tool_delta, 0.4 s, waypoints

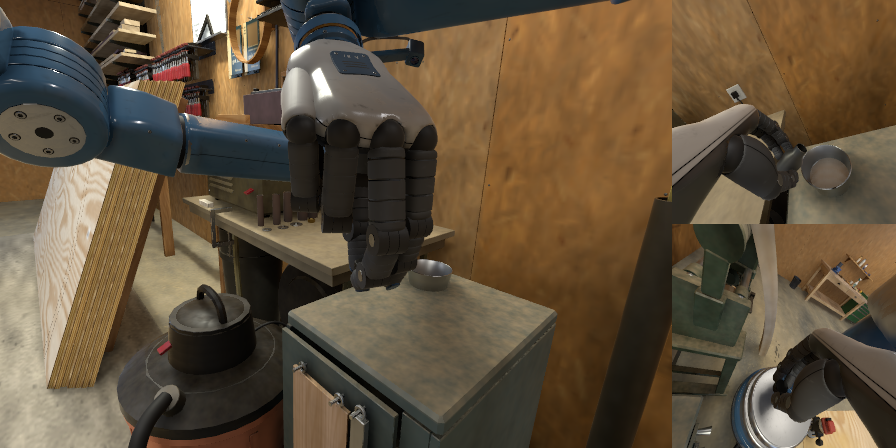R 34 112 287, 0 100 -1, 29 0 -96, 16, tips 20 44 177, 34 81 178, 8 81 178, -14 61 79, -31 59 72. L 172 248 786, 33 93 13, -50 29 -82, 31, tips 22 -40 177, 34 -94 178, 9 -92 177, -15 -61 80, -31 -59 72. Camera 345, 1 26 97, 100 -3 0

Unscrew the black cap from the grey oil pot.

R499500500500500500486t504532489i496484493m500485492r500500500l501500500 L501495502502499500485t502466489i498518496m499513495r500500500l501500500
